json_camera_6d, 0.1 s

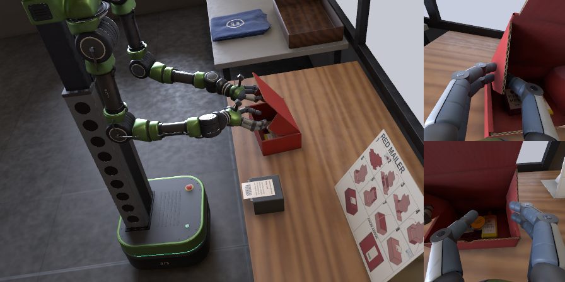R 196 -91 1664, 97 5 25, 16 65 -75, 56, tips 0 -38 145, 12 34 147, -12 37 147. L 229 -206 1826, 99 7 10, 3 62 -79, 0, tips 0 11 144, 12 -3 144, -12 -5 145. Base. Camera 1235, -15 -73 -67
{"right": {"position": [0.196, -0.091, 1.664], "rotation": [0.203, -0.762, -0.615, 0.160, 0.646, -0.747], "gripper": 0.056, "thumb": [0.000, -0.038, 0.145], "index": [0.012, 0.034, 0.147], "middle": [-0.012, 0.037, 0.147]}, "left": {"position": [0.229, -0.206, 1.826], "rotation": [0.118, -0.783, -0.611, 0.032, 0.618, -0.785], "gripper": 0.000, "thumb": [0.000, 0.011, 0.144], "index": [0.012, -0.003, 0.144], "middle": [-0.012, -0.005, 0.145]}, "base": [0.000, 0.000, 0.000]}

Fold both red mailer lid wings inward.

{"right": {"position": [0.185, -0.108, 1.662], "rotation": [0.157, -0.870, -0.468, 0.171, 0.491, -0.854], "gripper": 0.057, "thumb": [0.000, -0.038, 0.145], "index": [0.012, 0.036, 0.147], "middle": [-0.012, 0.037, 0.147]}, "left": {"position": [0.230, -0.203, 1.826], "rotation": [0.122, -0.780, -0.614, 0.028, 0.621, -0.783], "gripper": 0.000, "thumb": [0.000, 0.003, 0.140], "index": [0.012, 0.012, 0.136], "middle": [-0.012, -0.002, 0.144]}, "base": [0.000, 0.000, 0.000]}
